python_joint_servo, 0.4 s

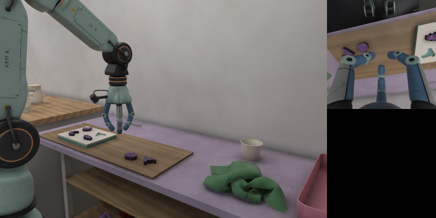R joints 1 -12 125 1 55 -56, 305 -1 101, 1 1 -100, 57 82 1, 34, tips 0 -25 146, 22 12 146, -21 12 146. Torso joints 149. Camera -215 -677 357, 72 65 -22, 67 -74 1
arm.servo_j([0.011, -0.204, 2.188, 0.011, 0.952, -0.980])
arm.gripper.move(0.034)
arm.move_thumb(0.000, -0.025, 0.146)
arm.move_index(0.022, 0.012, 0.146)
arm.move_middle(-0.021, 0.012, 0.146)
torso.move(0.149)

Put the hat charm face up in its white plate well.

arm.servo_j([0.278, -0.104, 2.140, 0.061, 0.909, -1.532])
arm.move_thumb(0.000, -0.024, 0.146)
arm.move_index(0.021, 0.012, 0.146)
